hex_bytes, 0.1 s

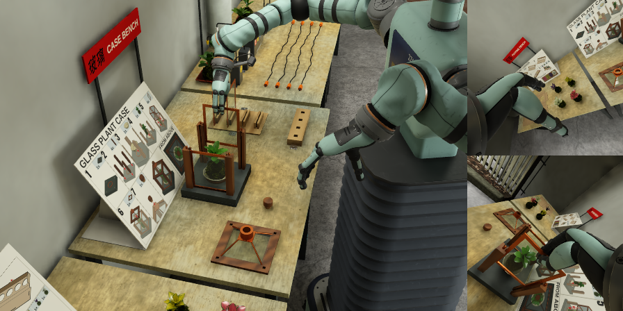R -55 779 1229, -4 99 -15, -27 -15 -95, 0, tips 13 35 103, 18 43 105, 4 43 105. L 154 555 655, 0 100 0, 100 0 8, 81, tips 13 10 103, 18 -89 104, 3 -89 105. Base. Camera 1007, -1 61 79, 100 2 0

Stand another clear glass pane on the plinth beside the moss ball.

8017FB834800800800FFF800800800800800800800800800800800800800800800000800800800800800800800800800800800800
